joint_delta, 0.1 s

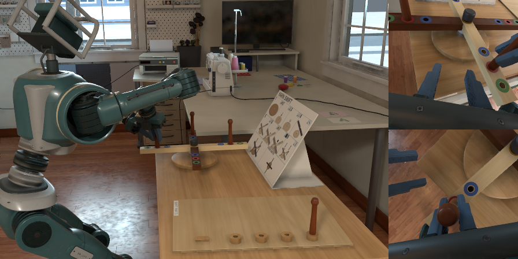R joints 103 14 -107 111 -108 65 75, 429 39 107, 38 18 -91, 46 -89 2, 15. L joints 19 47 -28 119 -110 50 -19, 467 123 86, 47 -71 -52, -83 -56 1, 40. Torso joints 264. Base. Camera -391 -1362 625, 56 78 -29, 81 -59 -1

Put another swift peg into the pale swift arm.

R500500500500500500500523
